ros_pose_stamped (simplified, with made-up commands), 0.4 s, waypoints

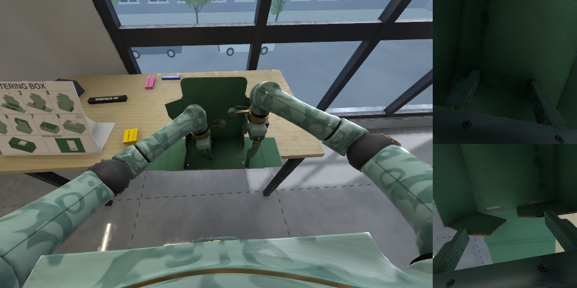R 477 -150 873, -9 9 -99, 100 3 -9, 110. L 500 2 797, 0 -21 -98, -100 0 0, 70. Base. Camera 133 -4 1367, 57 -3 -82, -6 -100 0
right_pose: {position: {x: 0.4769, y: -0.1504, z: 0.8726}, orientation: {x: -0.696, y: -0.715, z: 0.000, w: 0.066}}
right_gripper: {position: 0.1100}
left_pose: {position: {x: 0.4996, y: 0.0020, z: 0.7965}, orientation: {x: 0.701, y: -0.705, z: 0.076, w: 0.076}}
left_gripper: {position: 0.0703}
base: {forward: 0.0000, left: 0.0000, turn_left: 0.000}

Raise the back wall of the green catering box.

right_pose: {position: {x: 0.4865, y: -0.1401, z: 0.8623}, orientation: {x: -0.723, y: -0.689, z: -0.013, w: 0.055}}
right_gripper: {position: 0.0967}
left_pose: {position: {x: 0.4998, y: 0.0029, z: 0.7864}, orientation: {x: 0.702, y: -0.705, z: 0.075, w: 0.074}}
left_gripper: {position: 0.0701}
